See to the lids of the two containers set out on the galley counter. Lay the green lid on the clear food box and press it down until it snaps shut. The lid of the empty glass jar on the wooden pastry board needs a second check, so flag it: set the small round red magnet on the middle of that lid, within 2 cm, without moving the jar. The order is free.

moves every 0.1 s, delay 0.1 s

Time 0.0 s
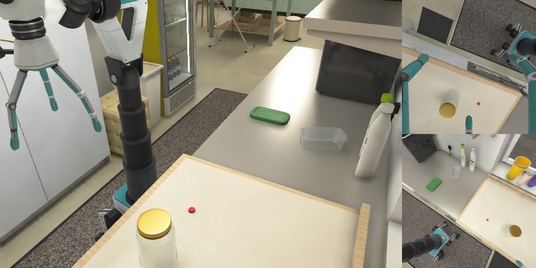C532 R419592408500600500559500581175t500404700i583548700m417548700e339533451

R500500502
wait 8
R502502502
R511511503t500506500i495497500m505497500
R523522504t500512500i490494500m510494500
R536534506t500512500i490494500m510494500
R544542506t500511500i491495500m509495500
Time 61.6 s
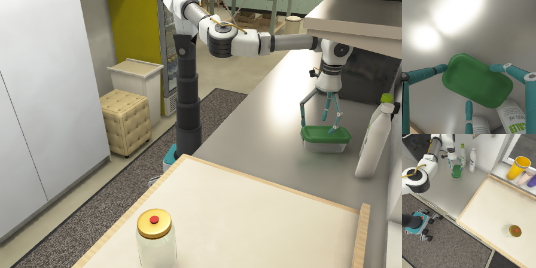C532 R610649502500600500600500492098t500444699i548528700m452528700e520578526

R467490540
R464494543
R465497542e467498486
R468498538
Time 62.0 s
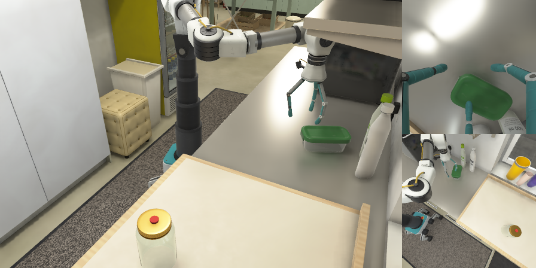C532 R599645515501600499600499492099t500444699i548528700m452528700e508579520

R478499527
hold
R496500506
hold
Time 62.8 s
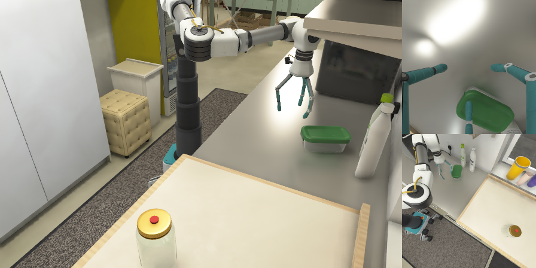C532 R592645523500600500600500492099t500444699i548528700m452528700e500579517

hold
hold
hold
hold
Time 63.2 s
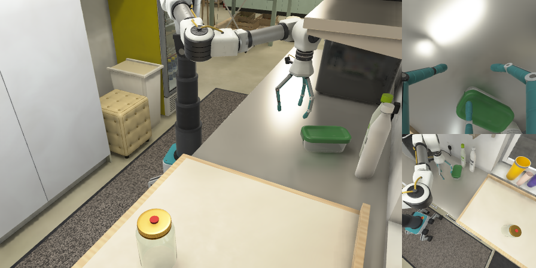C532 R593645523500600500600500492099t500444699i548528700m452528700e500579517

done
